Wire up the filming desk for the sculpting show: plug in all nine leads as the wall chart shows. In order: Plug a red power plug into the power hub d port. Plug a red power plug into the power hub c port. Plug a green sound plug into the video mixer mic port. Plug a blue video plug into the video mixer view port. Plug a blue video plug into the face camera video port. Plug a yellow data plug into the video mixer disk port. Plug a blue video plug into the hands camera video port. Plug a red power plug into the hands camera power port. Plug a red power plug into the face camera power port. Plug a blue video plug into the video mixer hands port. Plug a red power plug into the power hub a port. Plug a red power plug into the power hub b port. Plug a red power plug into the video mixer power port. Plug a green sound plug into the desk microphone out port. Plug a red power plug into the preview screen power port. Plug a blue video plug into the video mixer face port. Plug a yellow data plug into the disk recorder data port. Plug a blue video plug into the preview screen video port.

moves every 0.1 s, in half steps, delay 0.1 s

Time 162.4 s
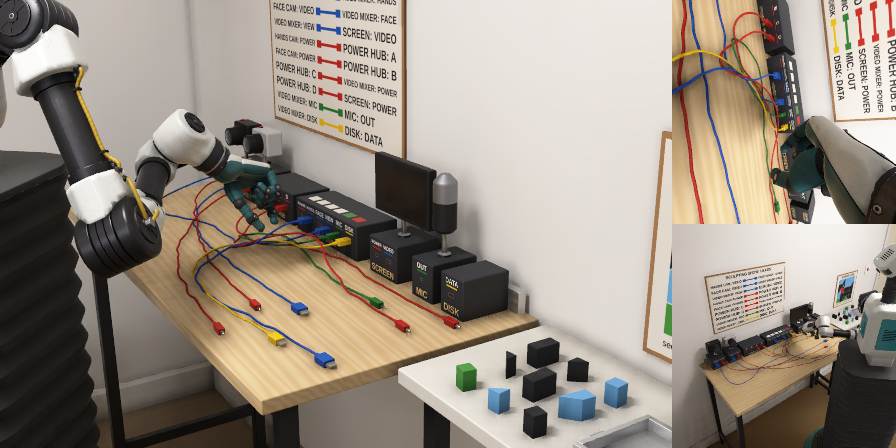C518 R461617634545584471554500584015t515526624i515568625m507543573r490540566l479539559e414594551

R489522411497560496500
R490534417496554499500
R492542428496546499500
R493550450498530498500m499500501
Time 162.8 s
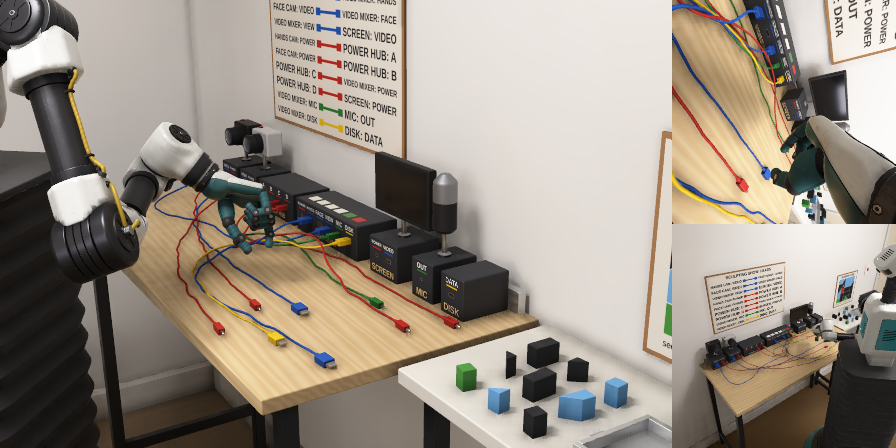C518 R459621614531583454584499555015t515526624i515568625m507543573r490540566l479539560e408593546

R495548472
R496530489
R498510498
R498500502
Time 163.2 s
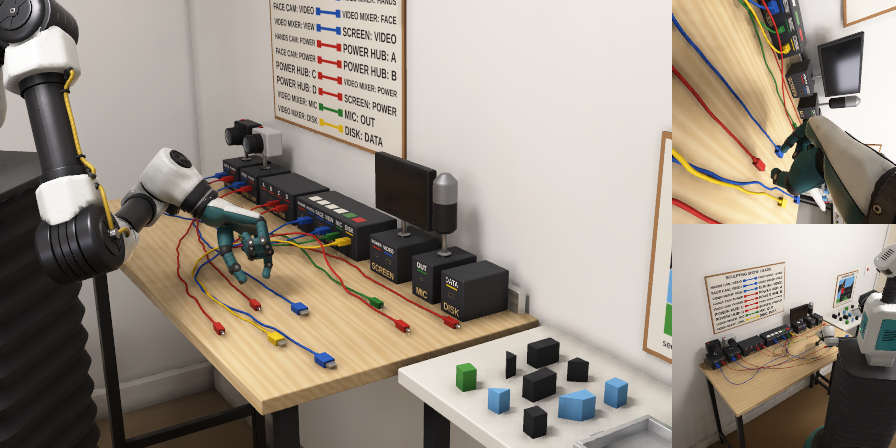C518 R458631606525583450590499543015t515526624i515568625m506543574r490540566l479539560e404593542

hold
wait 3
R499498504
R499498506
hold
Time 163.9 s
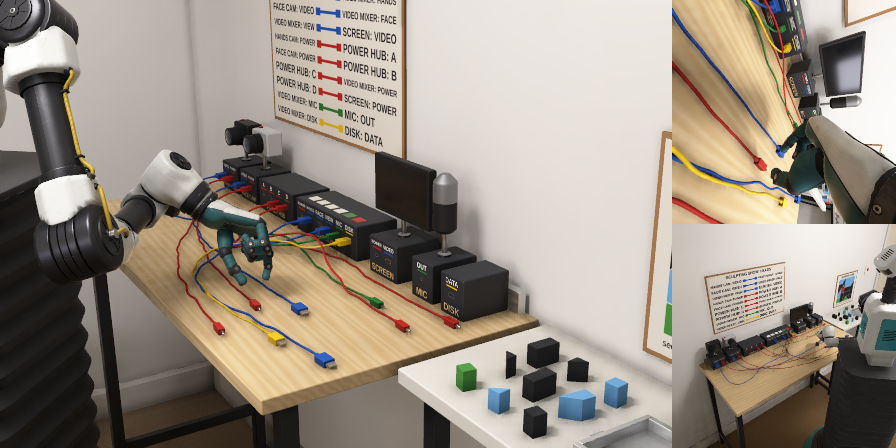C518 R458631606525583450590499543015t515526624i515568625m506543574r490540566l479539560e404593543

hold
hold
R497516492
R493536485498500502500
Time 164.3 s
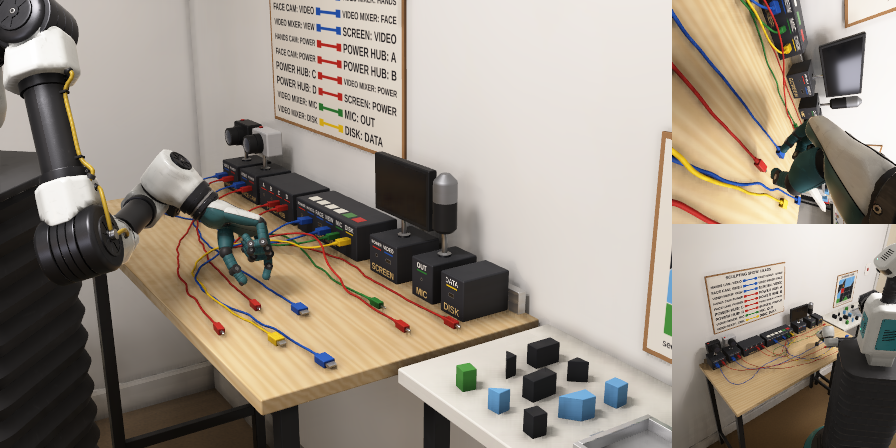C518 R458631607525583450590499544015t515526624i515568625m506543574r490540566l479539560e404593543

R494542487
R495534495
R498522498
R498512502
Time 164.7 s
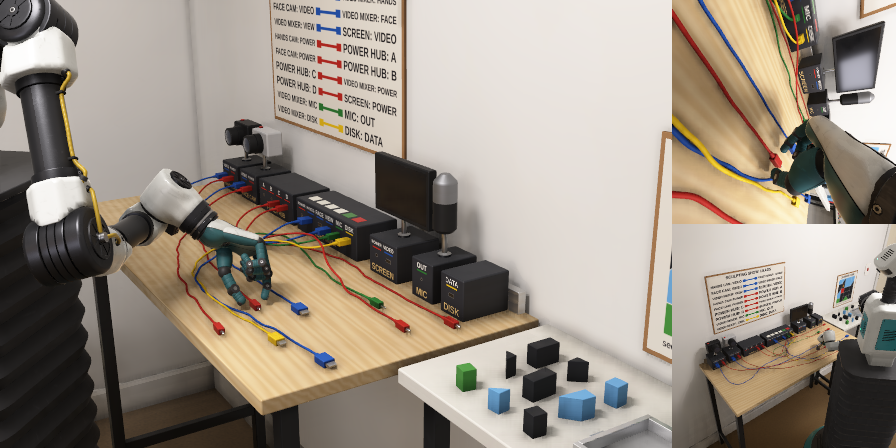C518 R457640604524583449590500543015t515526624i515568625m506543574r490540566l479539560e401593541

hold
hold
hold
Rt500511500i501489500
hold
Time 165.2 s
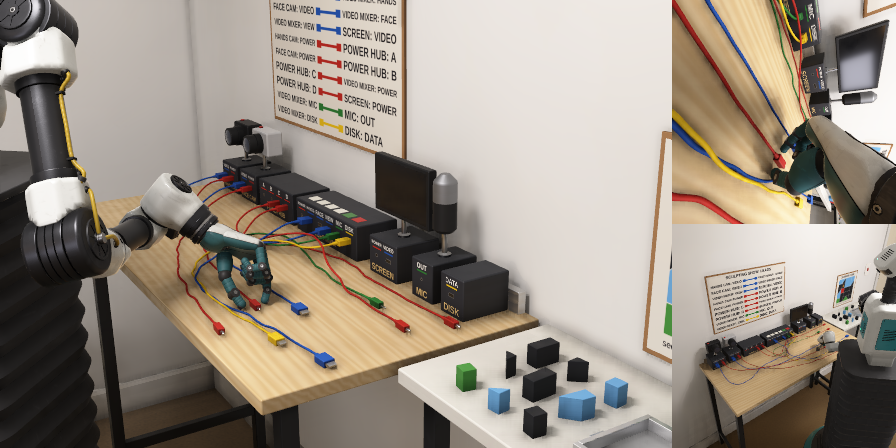C518 R457641604524583449590500543014t515526624i515568625m506543574r490540566l479539560e400593541

Rt500502499i500498499
Rt501507498i501494498m500501499r500500499l500500499
Rt501512496i502489496m501500497r500500497l500500497
Rt501514496i502487496l501500497
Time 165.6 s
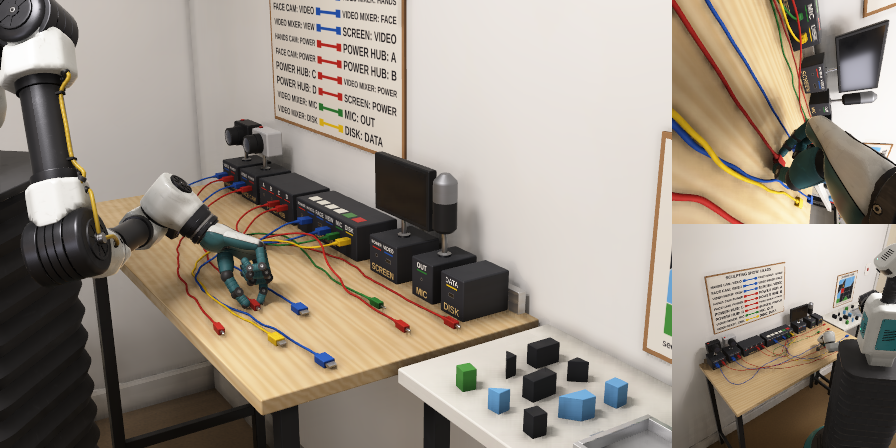C518 R457641604524583449590500543003t515534624i516560625m506543574r490540566l479539559e400593541

R499486504500498500500m500500497r500500497
R498462511500492500500m500500497r500500497l501501497
R494444523500478500500m500500497r500500497
R489438541498462500500m500500497r500500497l500500498
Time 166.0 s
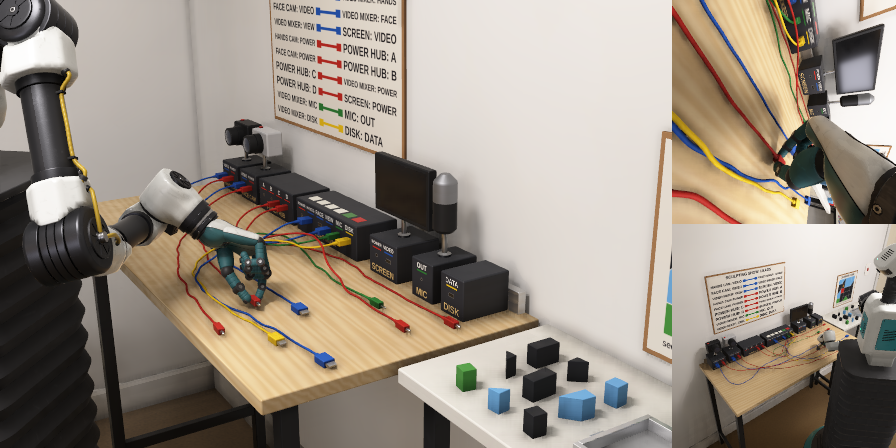C518 R457636605527583451588500548000t515536624i516558625m507544570r490540561l479540555e402592540

R486442557498450500500m500500497r500500497l500500498
R483452568500444500500
R483462576500442502500m500500497r500501498l500501498
R484468582500442502500
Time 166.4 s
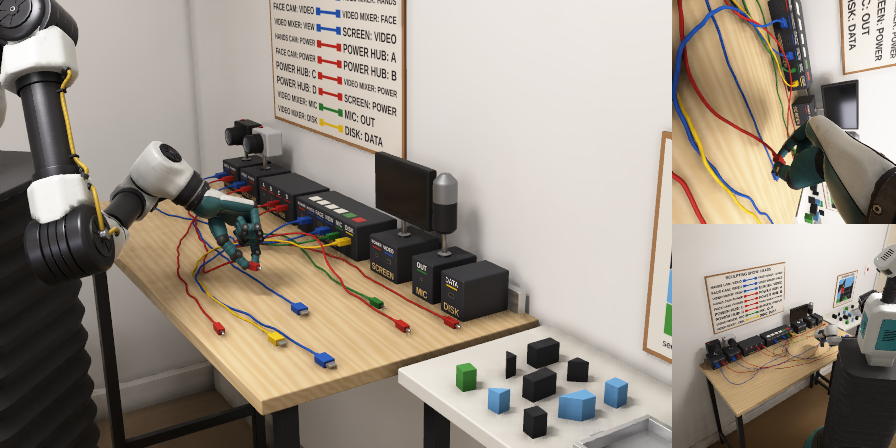C518 R454625618543582463564501576000t515536624i516558625m507544566r491540558l479540553e402592540

R484474586502444500500
R483478588502442500500t502512496m500501498r499501499l500501499
R481482592500444502500
R483482600500442502500
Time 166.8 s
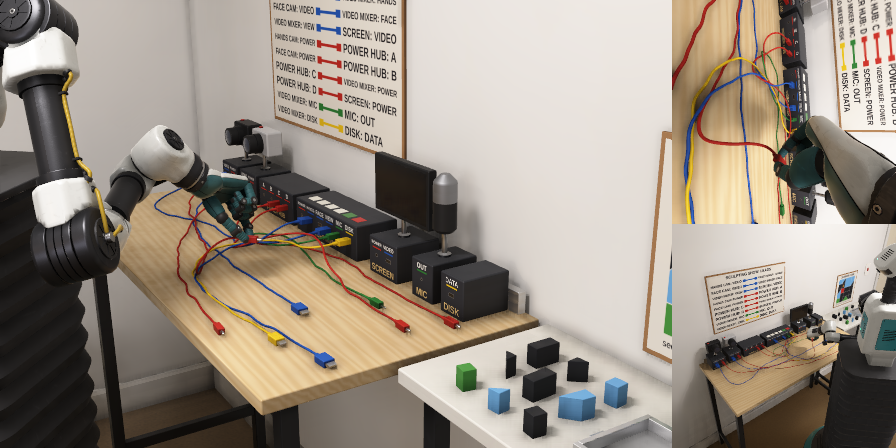C518 R452620637554583484527501596000t515536624i516558625m507544564r490541557l479541551e404596547

R483486604500442502500r500502499
R483490613502442502500
R482494619502444502500
R483496623500448502500
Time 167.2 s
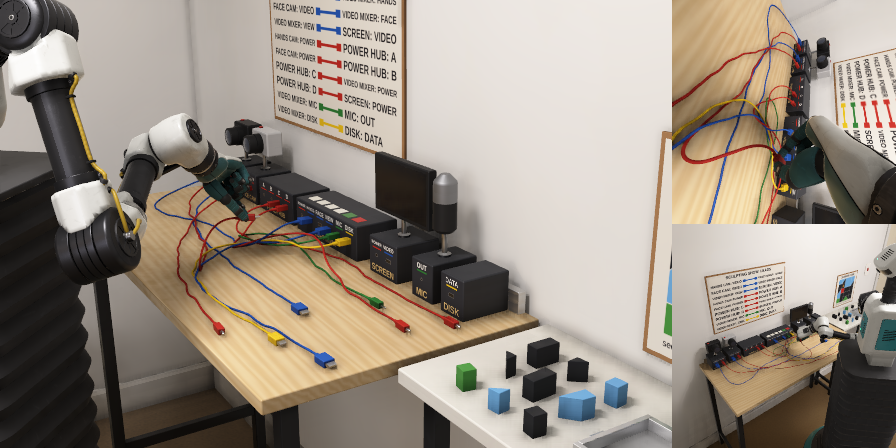C518 R449618657556583504491501600000t515536624i516558625m507545563r490543556l478541551e407599558

R483498625500452502500
R483500627500458502500
R485504626500470502500
R484506629
